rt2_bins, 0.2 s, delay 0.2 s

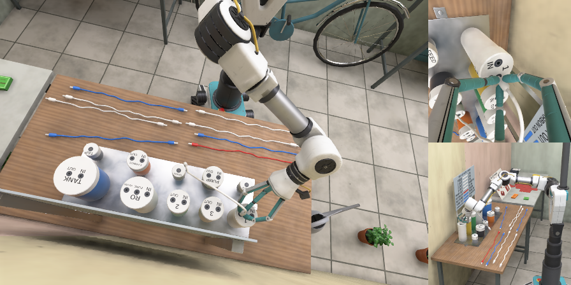R 763 -163 188, 31 -53 -79, 50 -62 61, 8, tips 0 -6 197, 10 7 197, -11 6 198. Base. Camera 808 -358 909, -36 17 -92, 13 98 13

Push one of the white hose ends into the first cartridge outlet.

0 128 128 131 128 128 128 254 128 128 128 137 131 132 118 130 132 128 128 128
